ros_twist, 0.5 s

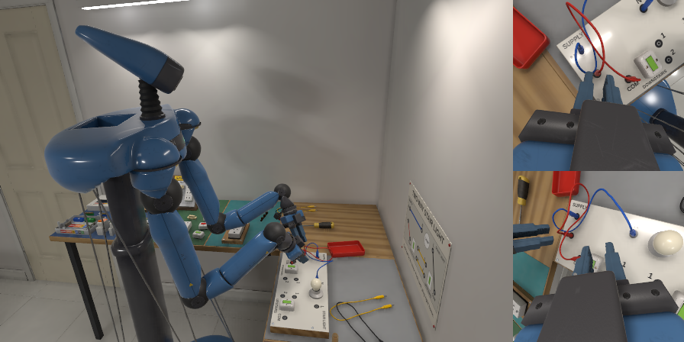R 506 -19 133, 49 42 -77, 29 -90 -31, 23. L 528 135 100, 29 -45 -85, -84 -54 0, 19. Base. Camera 332 -1032 888, 2 93 -36, 100 -4 -6

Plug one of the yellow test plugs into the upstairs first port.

right_twist: {linear: {x: 0.036, y: -0.042, z: 0.030}, angular: {x: 0.40, y: 0.17, z: -0.51}}
right_gripper: {position: 0.023}
left_twist: {linear: {x: 0.018, y: -0.029, z: 0.061}, angular: {x: -0.02, y: -0.01, z: 0.00}}
left_gripper: {position: 0.019}
cmd_vel: {linear: {x: 0.000, y: 0.000}, angular: {z: 0.000}}
